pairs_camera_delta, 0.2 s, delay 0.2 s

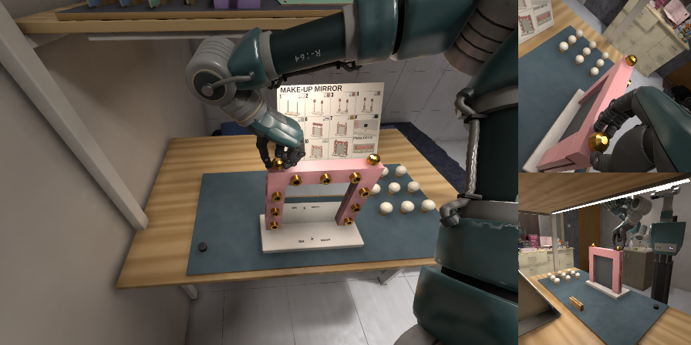R 42 -24 454, 1 71 71, 99 -9 8, 22, tips 12 26 125, 24 63 126, 5 63 125, -10 41 57, -22 42 51. Base. Head -17 45. Camera 592, 0 -71 -71

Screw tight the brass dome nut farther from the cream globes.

position x=-1 y=-6 z=-10 rotation rx=+0.0 ry=-30.0 rz=-29.7 grip=+10 thumb thumb_x=+1 thumb_y=-3 thumb_z=+0 index index_x=+0 index_y=+7 index_z=+0 middle middle_x=+0 middle_y=+7 middle_z=+0 ring ring_x=+0 ring_y=-1 ring_z=+4 little little_x=+1 little_y=-2 little_z=+4 | base forward=+0 left=+0 turn_left=+0.0
